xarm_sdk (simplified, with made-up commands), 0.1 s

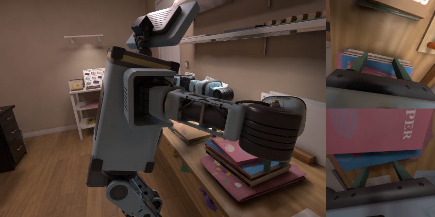R 429 -385 99, 0 -5 -100, 100 7 0, 70. L 407 -92 98, 0 4 -100, 100 7 0, 71. Base. Camera -109 -809 535, 28 91 -31, 95 -32 -7
right.set_servo_cartesian([428.5, -385.3, 98.8, -179.9, 2.6, 94.3])
right.set_gripper_position(540)
left.set_servo_cartesian([406.9, -91.9, 98.5, 179.8, -2.3, 94.1])
left.set_gripper_position(545)
base.move(0.0, 0.0, 0.0)

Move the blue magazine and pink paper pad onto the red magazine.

right.set_servo_cartesian([428.8, -392.9, 109.8, -179.6, 1.1, 94.6])
left.set_servo_cartesian([407.0, -84.0, 109.6, 179.7, -0.8, 93.5])
left.set_gripper_position(544)
